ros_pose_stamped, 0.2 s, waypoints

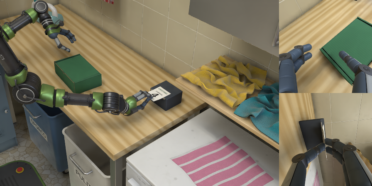R 693 -420 84, 100 8 -4, 4 0 100, 0, tips 0 -8 144, 12 5 146, -12 5 147. L 562 123 147, 58 -42 -70, -70 -70 -17, 65, tips 0 42 145, 12 -41 146, -12 -41 146. Base. Camera -130 -1442 1102, 48 64 -60, 81 -58 3
right_pose: {position: {x: 0.6926, y: -0.4202, z: 0.0839}, orientation: {x: 0.490, y: 0.529, z: 0.511, w: 0.467}}
right_gripper: {position: 0.0000}
right_thumb: {thumb_x: 0.0000, thumb_y: -0.0075, thumb_z: 0.1443}
right_index: {index_x: 0.0115, index_y: 0.0052, index_z: 0.1463}
right_middle: {middle_x: -0.0115, middle_y: 0.0054, middle_z: 0.1466}
left_pose: {position: {x: 0.5622, y: 0.1226, z: 0.1470}, orientation: {x: 0.837, y: -0.383, z: 0.383, w: 0.073}}
left_gripper: {position: 0.0654}
left_thumb: {thumb_x: 0.0000, thumb_y: 0.0417, thumb_z: 0.1454}
left_index: {index_x: 0.0115, index_y: -0.0409, index_z: 0.1463}
left_middle: {middle_x: -0.0115, middle_y: -0.0406, middle_z: 0.1464}
base: {forward: 0.0000, left: 0.0000, turn_left: 0.000}

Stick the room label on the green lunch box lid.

right_pose: {position: {x: 0.6468, y: -0.4245, z: 0.1061}, orientation: {x: 0.489, y: 0.529, z: 0.513, w: 0.468}}
right_thumb: {thumb_x: 0.0000, thumb_y: 0.0009, thumb_z: 0.1400}
right_index: {index_x: 0.0115, index_y: -0.0016, index_z: 0.1426}
right_middle: {middle_x: -0.0115, middle_y: -0.0028, middle_z: 0.1426}
left_pose: {position: {x: 0.5613, y: 0.1227, z: 0.1475}, orientation: {x: 0.837, y: -0.383, z: 0.383, w: 0.073}}
left_gripper: {position: 0.0659}
left_index: {index_x: 0.0115, index_y: -0.0405, index_z: 0.1463}
base: {forward: -0.0001, left: -0.0001, turn_left: 0.000}
